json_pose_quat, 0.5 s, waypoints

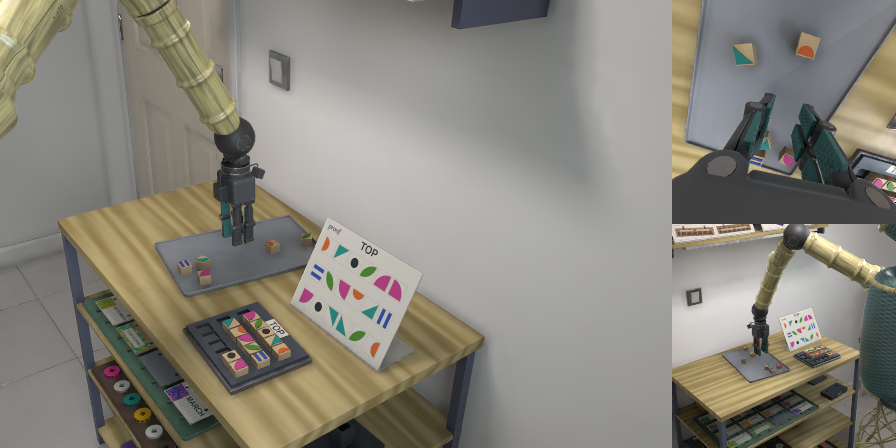R 753 -271 80, 0 0 -100, -53 -85 0, 34. Base. Camera -412 -933 825, 83 30 -47, 36 -93 4
{"arm": {"position": [0.753, -0.271, 0.080], "rotation": [0.001, 0.961, -0.276, 0.001], "gripper": 0.034}, "base": [0.000, 0.000, 0.000]}

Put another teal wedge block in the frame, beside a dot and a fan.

{"arm": {"position": [0.826, -0.236, 0.068], "rotation": [-0.003, 0.995, -0.103, 0.005]}}
